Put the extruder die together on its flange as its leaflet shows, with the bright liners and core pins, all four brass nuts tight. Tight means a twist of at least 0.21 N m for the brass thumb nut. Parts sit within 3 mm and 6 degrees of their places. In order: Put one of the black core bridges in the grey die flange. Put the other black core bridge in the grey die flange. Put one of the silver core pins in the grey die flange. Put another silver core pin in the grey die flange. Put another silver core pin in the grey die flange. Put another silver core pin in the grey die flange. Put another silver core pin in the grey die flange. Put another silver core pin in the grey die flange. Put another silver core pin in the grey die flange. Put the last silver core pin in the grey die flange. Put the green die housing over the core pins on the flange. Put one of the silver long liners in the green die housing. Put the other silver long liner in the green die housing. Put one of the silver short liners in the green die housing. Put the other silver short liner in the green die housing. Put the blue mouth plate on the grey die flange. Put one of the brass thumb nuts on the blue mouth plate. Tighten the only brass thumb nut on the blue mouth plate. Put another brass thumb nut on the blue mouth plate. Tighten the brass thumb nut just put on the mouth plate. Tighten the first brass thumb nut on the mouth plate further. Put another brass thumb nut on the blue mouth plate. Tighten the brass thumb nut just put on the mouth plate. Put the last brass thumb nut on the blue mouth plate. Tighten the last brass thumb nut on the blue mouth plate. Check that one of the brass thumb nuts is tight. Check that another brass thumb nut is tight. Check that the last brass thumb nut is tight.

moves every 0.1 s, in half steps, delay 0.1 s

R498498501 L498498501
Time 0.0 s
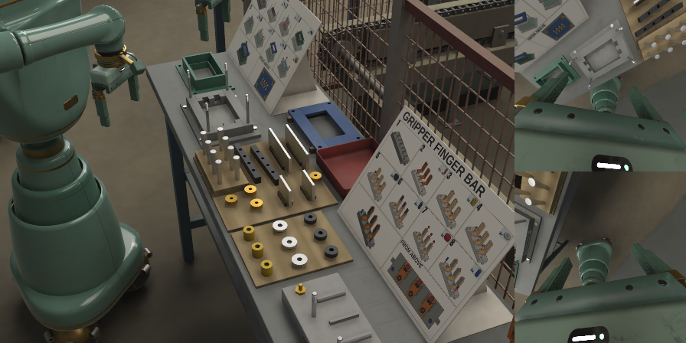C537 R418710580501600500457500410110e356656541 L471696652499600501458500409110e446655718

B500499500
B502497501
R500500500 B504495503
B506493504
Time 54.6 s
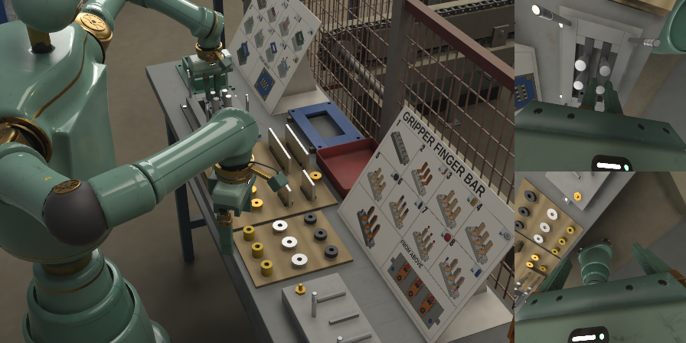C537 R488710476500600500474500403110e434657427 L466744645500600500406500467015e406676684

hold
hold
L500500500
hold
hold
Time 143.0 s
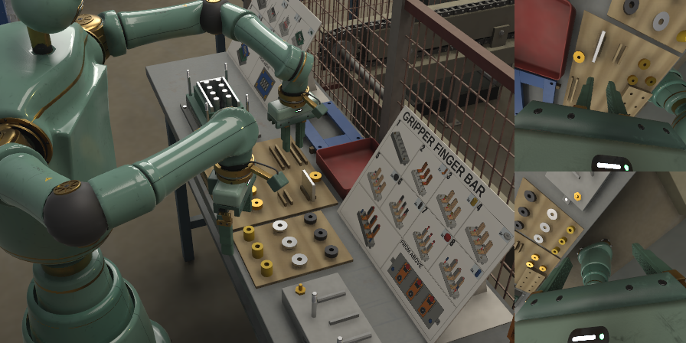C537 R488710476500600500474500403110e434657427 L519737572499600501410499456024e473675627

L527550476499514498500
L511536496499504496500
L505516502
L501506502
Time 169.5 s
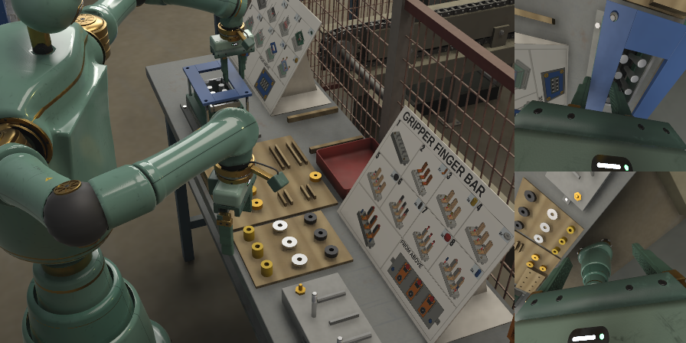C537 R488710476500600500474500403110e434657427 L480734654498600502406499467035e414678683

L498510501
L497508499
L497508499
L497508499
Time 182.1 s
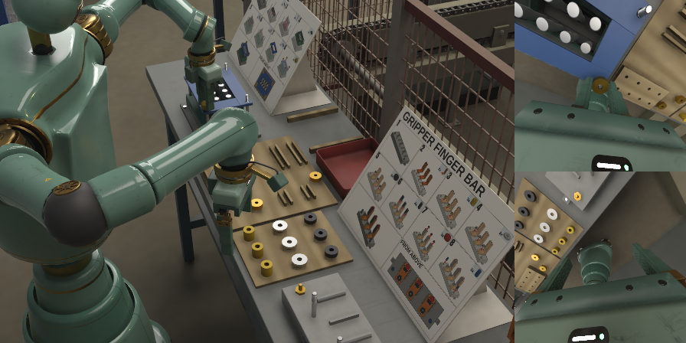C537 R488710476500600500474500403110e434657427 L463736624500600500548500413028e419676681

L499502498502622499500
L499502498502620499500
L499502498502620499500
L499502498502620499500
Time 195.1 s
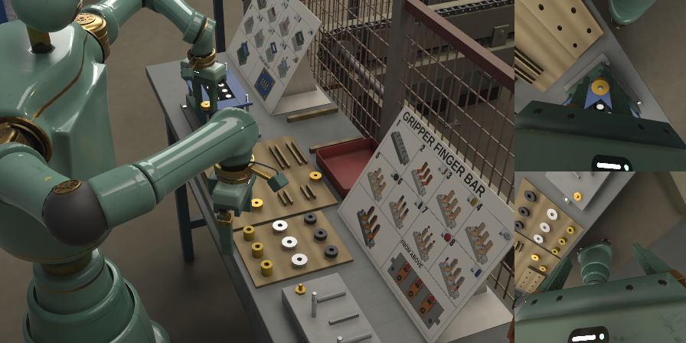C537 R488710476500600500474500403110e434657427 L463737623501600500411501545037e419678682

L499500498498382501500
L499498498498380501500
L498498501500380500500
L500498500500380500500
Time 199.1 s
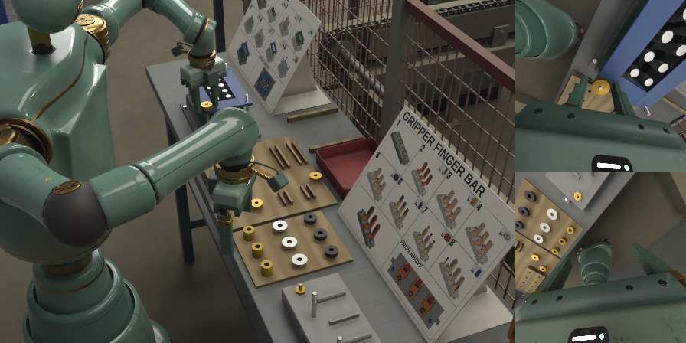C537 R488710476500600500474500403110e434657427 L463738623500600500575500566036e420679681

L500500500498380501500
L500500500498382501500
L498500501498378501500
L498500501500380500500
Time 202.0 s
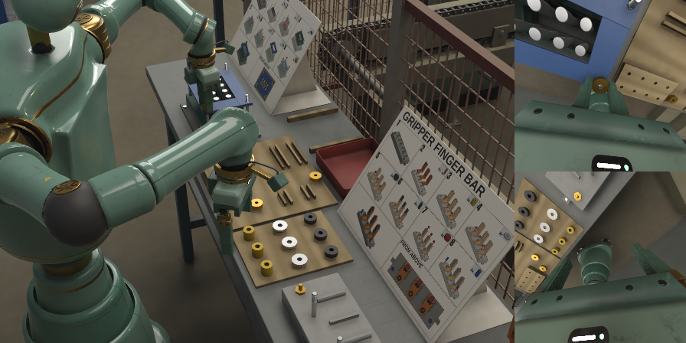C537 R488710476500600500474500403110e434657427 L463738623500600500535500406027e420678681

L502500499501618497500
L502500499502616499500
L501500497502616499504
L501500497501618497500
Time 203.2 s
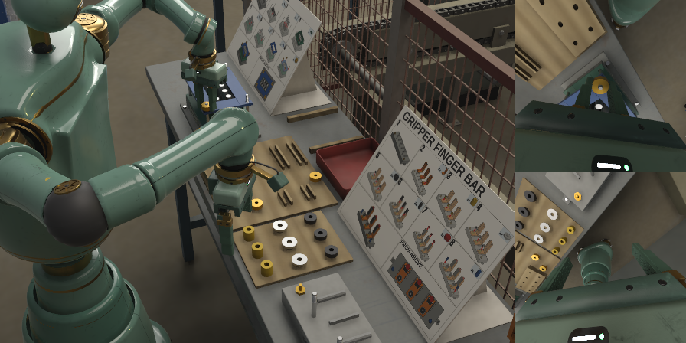C537 R488710476500600500474500403110e434657427 L463738624500600500420500560027e420679681

L497500497499616498500
L497500497501616497500
L497500497501616497500
L497500499502616499500
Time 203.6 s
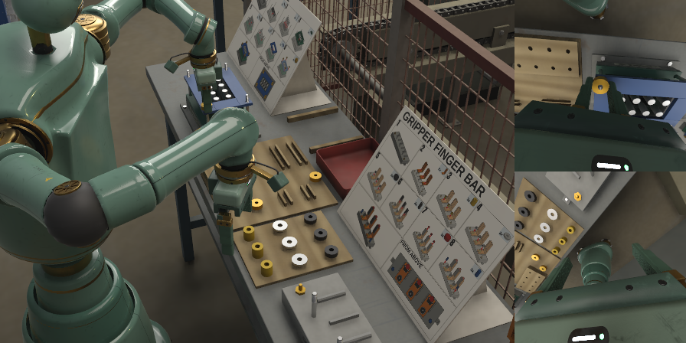C537 R488710476500600500474500403110e434657427 L464738624500600500492500600027e420679681

L497500499502616499500
L497500499502616499500
L497500499502616499500
L498500501502608499500
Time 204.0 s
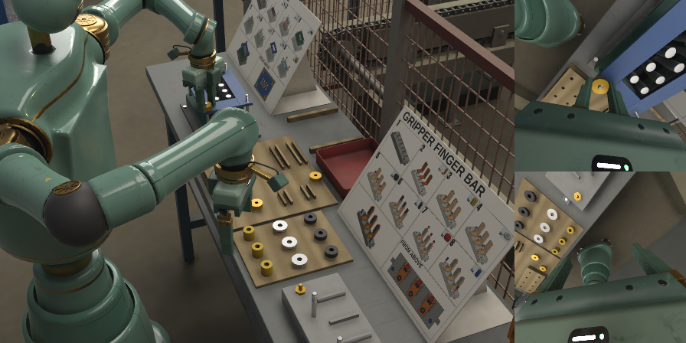C537 R488710476500600500474500403110e434657427 L464738623501600500562500578027e420679681

L498500501502570499500
hold
hold
hold
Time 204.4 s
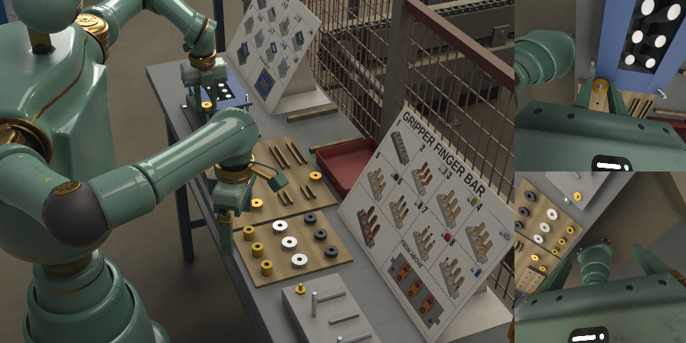C537 R488710476500600500474500403110e434657427 L463738623500600500596500527027e420680681

L498500501502500499514
L498500501502500499510
hold
hold
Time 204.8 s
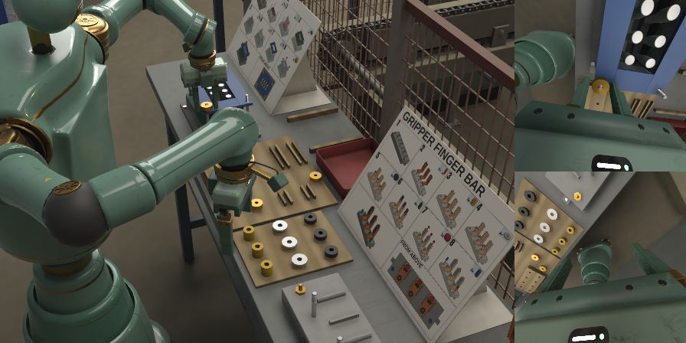C537 R488710476500600500474500403110e434657427 L463738623500600500596500527037e420680681

L500488500
L500468500
L501460487500484500500
L507466463500456500500
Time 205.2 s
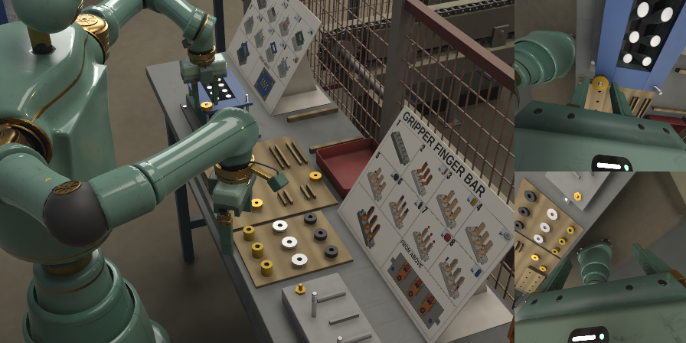C537 R488710476500600500474500403110e434657427 L463734623500600500596500528037e420679681

L514478443500434500505
L516488436498426501500
L516492436498424501500
L514494437500424500500
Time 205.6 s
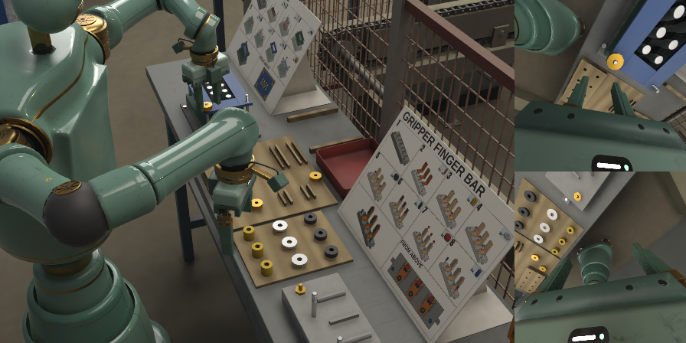C537 R488710476500600500474500403110e434657427 L466730613500600500577500564042e431678677

L513496435500424500500e566482459
L514498437499424498500e561480454
L514498437499424498500e558478451
L516498436497424499500
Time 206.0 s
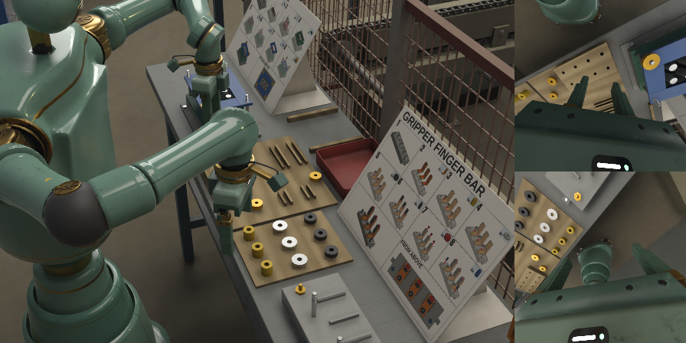C537 R488711476500600500474500403110e434657427 L470729598501600501525499597042e446675668

L516498436497424499500
L514502437498426501500
L514504437498424501500
L516508436500424500500
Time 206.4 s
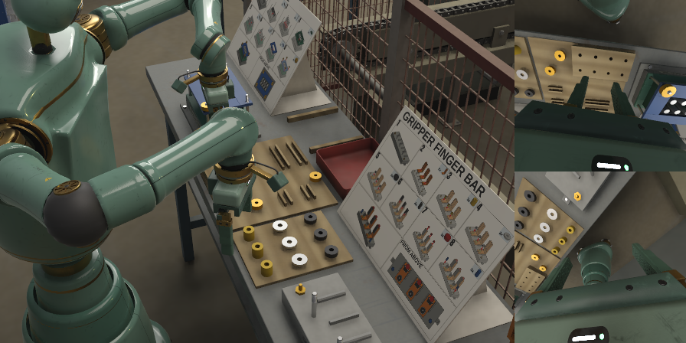C537 R488710476500600500474500403110e434657427 L473729584500600501471499596042e457671656

L516512436499424498500
L514518437497424499500
L514528437497424499500
L516542436498424501500
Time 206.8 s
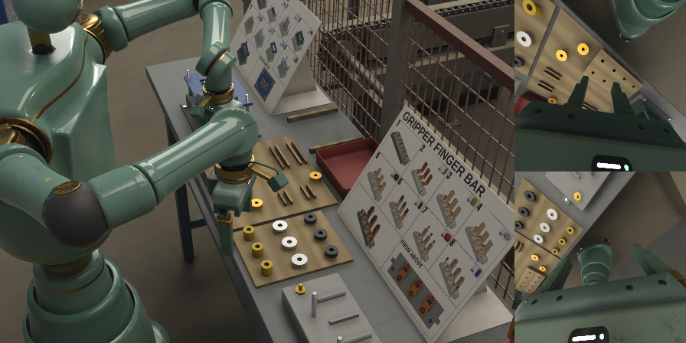C537 R488710476500600500474500403110e434657427 L477733570500600501424500565042e466667643

L514562443498432501500
L513584452497442499500
L508588467497460499500
L502576484499480498500
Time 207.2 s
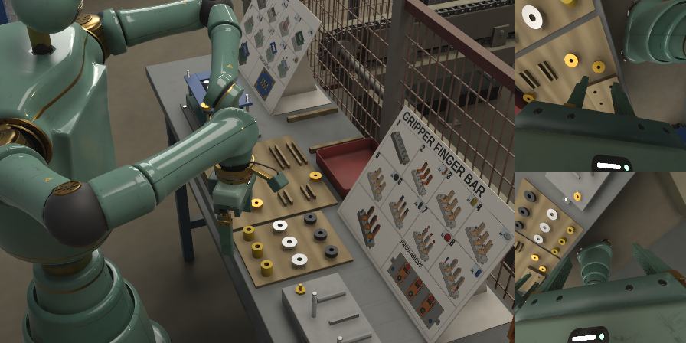C537 R488710476500600500474500403110e434657427 L479745560500600501404500527042e472671629

L499550496499494498500
L498524501
L501508502
hold
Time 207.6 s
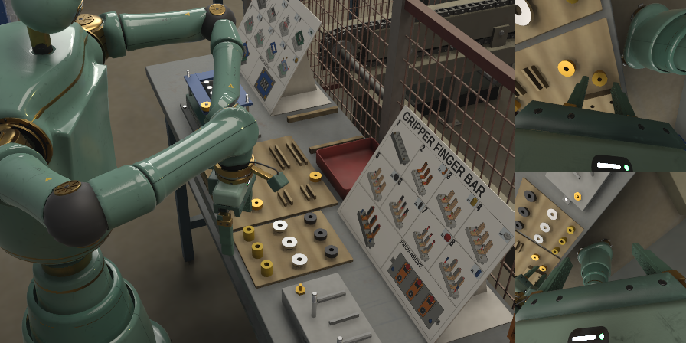C537 R488710476500600500474500403110e434657427 L480757558500600501402500518042e473678626

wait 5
L498500501
hold
hold
hold
L502514499498500501500
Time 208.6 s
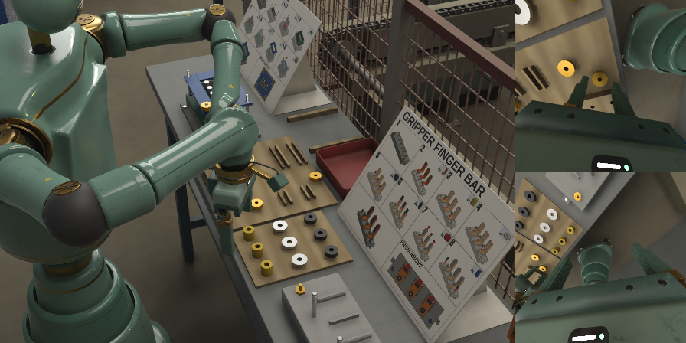C537 R488710476500600500474500403110e434657427 L480757558501600501402500519042e473679626

L501526497
L499528498
L499522498500500500460
L500512500500500500460
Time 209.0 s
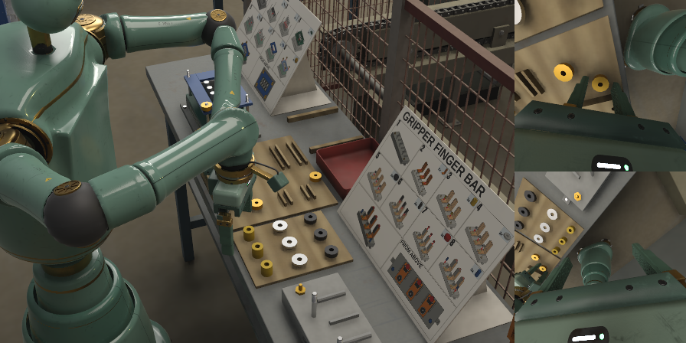C537 R488710476500600500474500403110e434657427 L480762557500600500402500519037e473682626

L498504501500500500473
hold
L498500501
L498486501
L499464503500498500500
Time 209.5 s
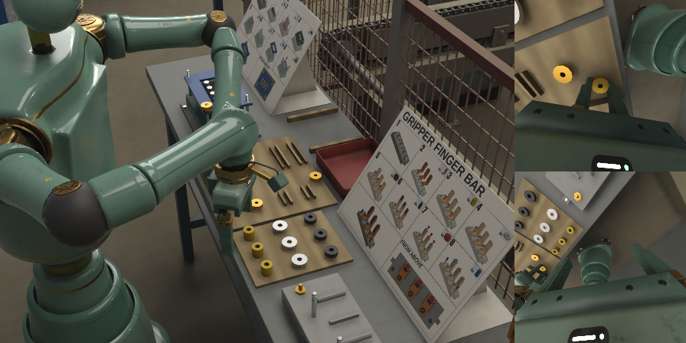C537 R488710476500600500474500403110e434657427 L480762557500600500402500519027e473683626

L500432511500492500500
L502408523500484500500
L503400540500470500500
L505408556501456502500
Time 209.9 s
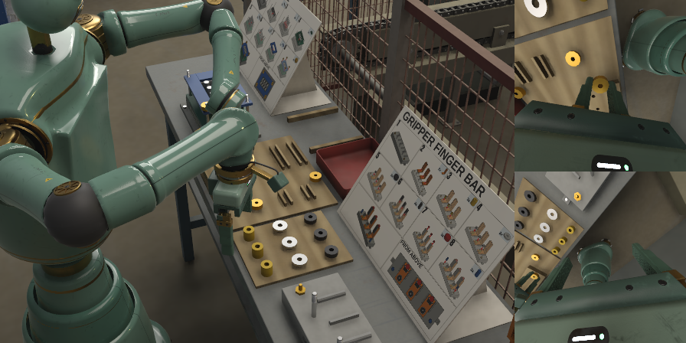C537 R488710476500600500474500403110e434657427 L481747561501600499401501510027e472674629

L507420572501444502500
L509434587501434502500
L508452591501430502500
L507462594501428502500
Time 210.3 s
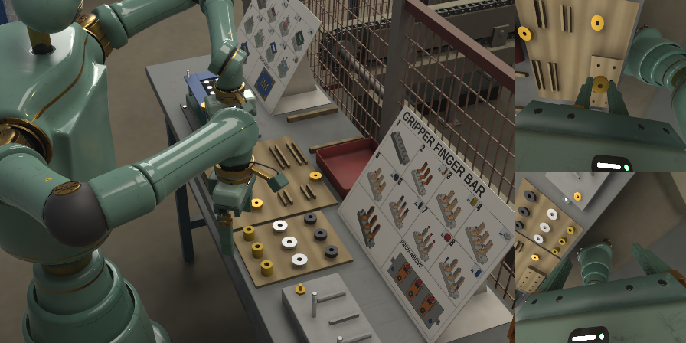C537 R488710476500600500474500403110e434657427 L482732576501600499405500468027e464661643

L505474595501426502500
L505482595501426502500
L503488594501428502500
L501492594501426502500
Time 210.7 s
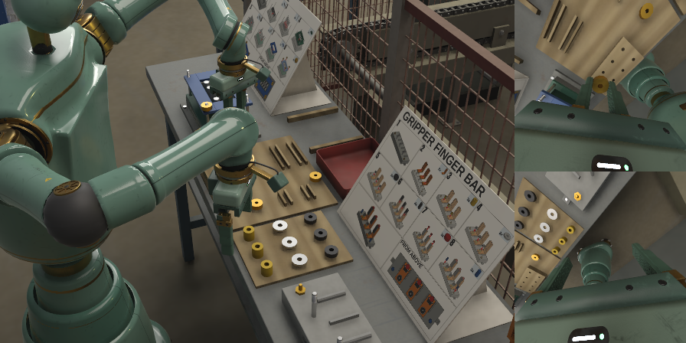C537 R488710476500600500474500403110e434657427 L484727596500600499435499424027e452657658

L498496593502428499500
L497498596502426499500
L497500596501426502500
L496500594501428502500
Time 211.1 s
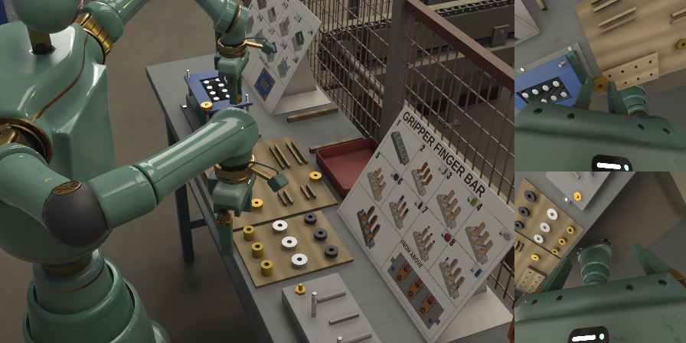C537 R488710476500600500474500403110e434657427 L483726616501600499482500402027e438660670

L494500593501426502500e437544542
L492500594500426500500e439550535
L491502596500426500500
L488502595501428502500
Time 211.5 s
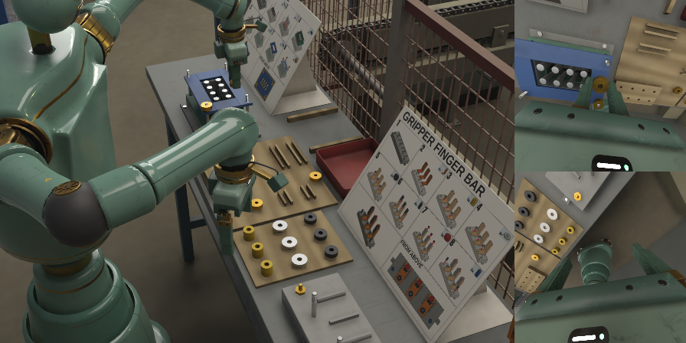C537 R488710476500600500474500403110e434657427 L482726636500600499534499406027e425668679

L485500594501426502500
L485502592503428501500
L485502594503428501500
L484502595501428502500
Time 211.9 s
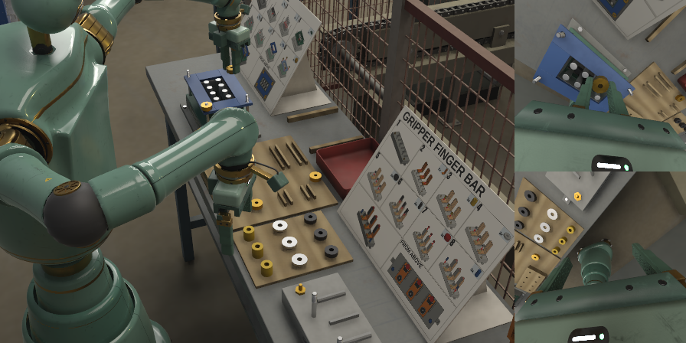C537 R488710476500600500474500403110e434657427 L479726655500600500577500436027e413677683

L481504594500428500500
L479508588500432500500
L483514567501448502500
L491518542503466501500
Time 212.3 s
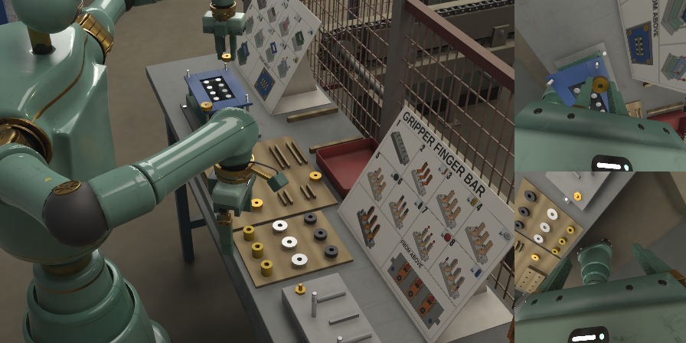C537 R488710476500600500474500403110e434657427 L475728674500600499598499481027e404683684

L497514519
L498508505500496500500
hold
hold
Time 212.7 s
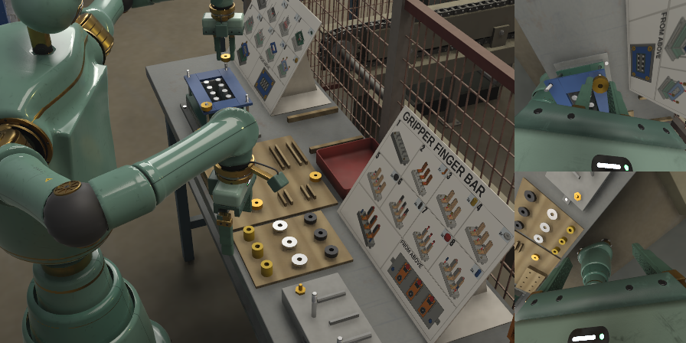C537 R488710476500600500474500403110e434657427 L474730677500600500600500491027e402684684

L500500500
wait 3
L497500499
L497500499502500499500
L498504501
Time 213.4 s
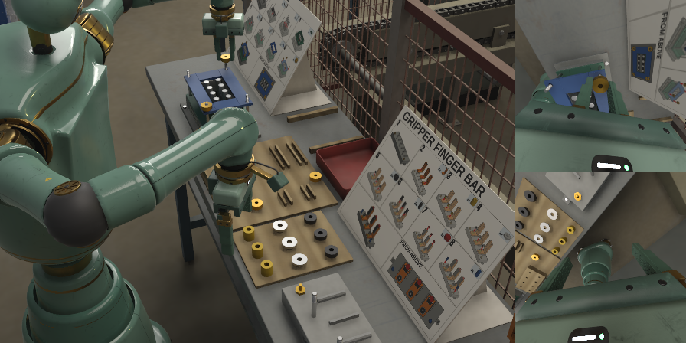C537 R488710476500600500474500403110e434657427 L474731677500600500600500491027e402684684

L498508501
L498510501
L500510500
L500512500
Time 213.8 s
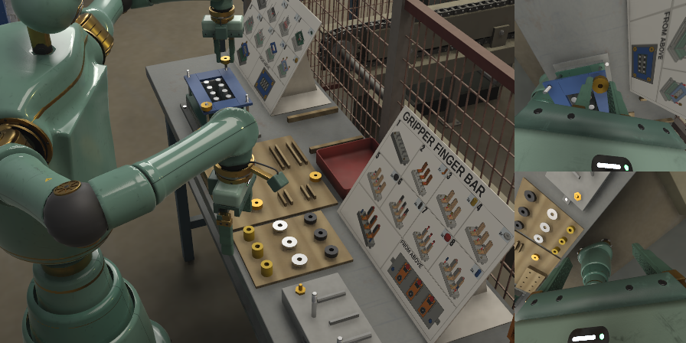C537 R488710476500600500474500403110e434657427 L473732677500600500600500491027e401684684

L500510500
L498510501
L498510501
L498510501
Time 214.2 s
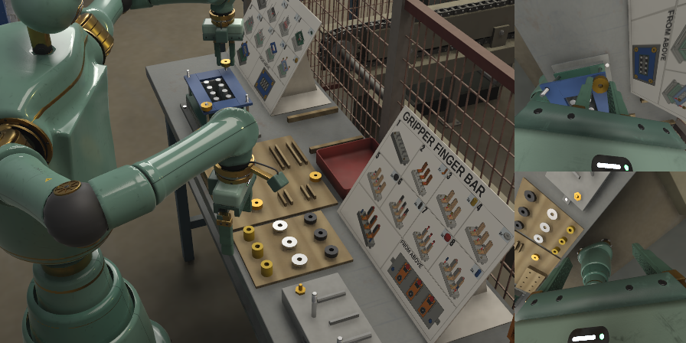C537 R488710476500600500474500403110e434657427 L474734677500600500600500491027e401684684

L498506501
hold
hold
L498500501
hold
hold
hold
L498498501
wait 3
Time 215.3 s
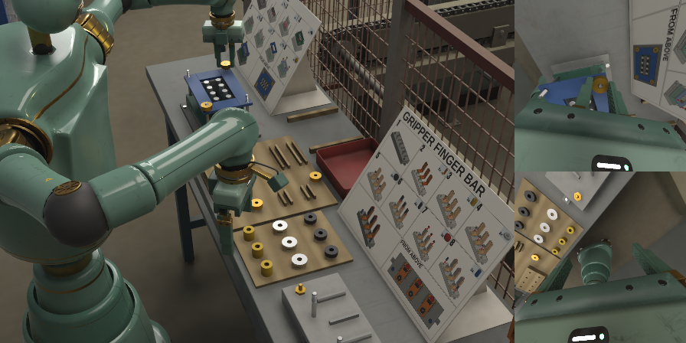C537 R488710476500600500474500403110e434657427 L474736677500600500600500491027e401685684

L498502501500546500504
L499504503502594499500
L499504503502616499500
L499504503502616499500e499510498
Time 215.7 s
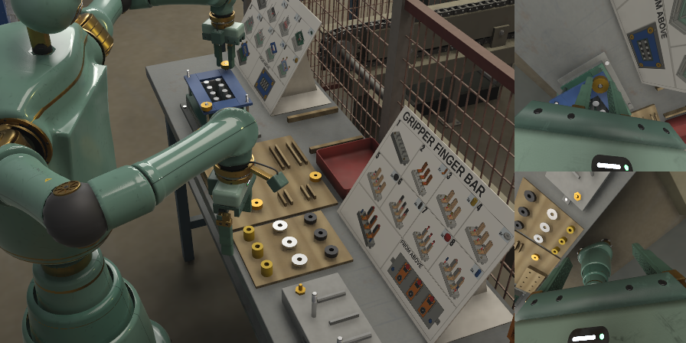C537 R488710476500600500474500403110e434657427 L473736677500600500592500460027e401684684

L501504502502616499500
L501504502502616499500
L501504502502616499500
L500504500502616499500
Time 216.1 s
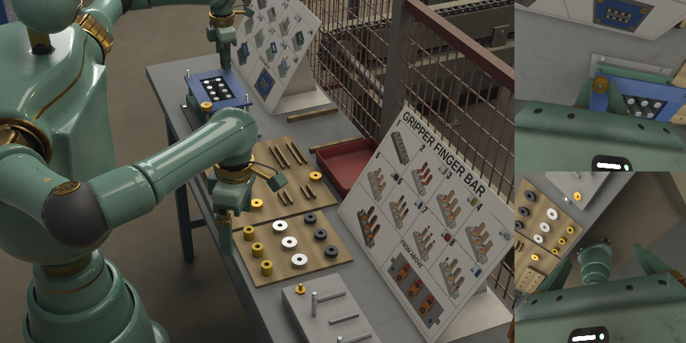C537 R488710476500600500474500403110e434657427 L473736677500600500520500402027e401685684

L500504500501618497500
L500504500501618497500
L500504500502616499500
L500504500502616499500
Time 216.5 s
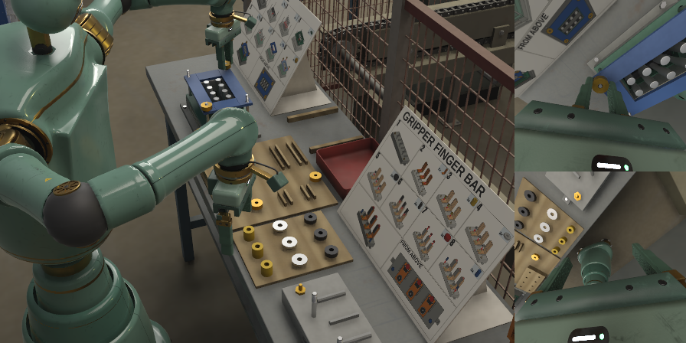C537 R488710476500600500474500403110e434657427 L473736678500600500440500420027e401685684

L500504500504618499500
L499504498503618497500e499510498
L499504498501618497500
L499504498502618499500
